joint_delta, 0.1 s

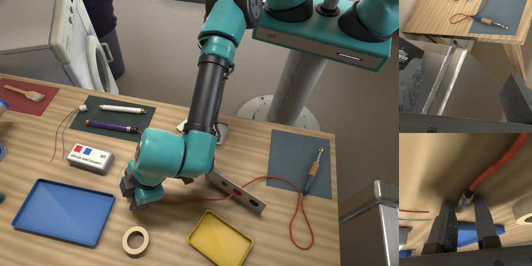R joints -1 76 40 -48 52 65, 919 -284 19, 33 -28 -90, 65 76 0, 23. L joints 25 14 126 88 39 -9, 483 302 206, 71 -55 -45, -69 -38 -62, 94. Camera 1039 -56 628, -49 -23 -84, -41 91 -1

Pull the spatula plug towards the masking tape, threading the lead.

R498494509497498504502
